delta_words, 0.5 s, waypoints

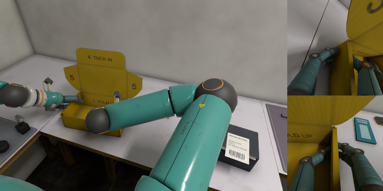R -51 507 526, 26 60 75, 97 -17 -20, 3, tips 0 -16 143, 12 6 146, -12 4 143. L -269 504 582, 50 62 60, 85 -49 -19, 8, tips 0 22 144, 12 1 145, -12 -8 144. Base. Camera 537, 1 62 78, 100 -2 0

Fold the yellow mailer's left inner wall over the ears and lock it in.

R right 5 down 9 away 2 tipaway 2 cw 1 tipright 2 close 3t500521490i500480489m500488494 L down 1 tipaway 7 ccw 2 tipleft 19 close 8t500477488i500507497m500519491 B500500500
